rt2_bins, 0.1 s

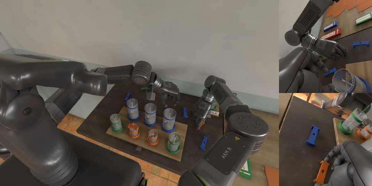R 502 -295 18, -3 -8 -100, -92 39 0, 33, tips 14 13 124, 15 77 125, 7 44 74, -10 40 66, -22 39 59. L 444 -134 170, 9 -7 -99, -45 89 -11, 14, tips 14 -26 124, 15 -67 125, 7 -44 73, -10 -40 66, -22 -39 60. Base. Camera -5 -198 652, 66 32 -68, 39 -92 -6

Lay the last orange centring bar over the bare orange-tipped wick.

0 128 128 128 128 128 128 211 128 129 128 128 128 128 128 128 128 128 128 127 128 128 127 142 134 122 133 121 118 214 128 128 128 128 128 128 128 128 129 128 128 128 128 128 128 128 128 128
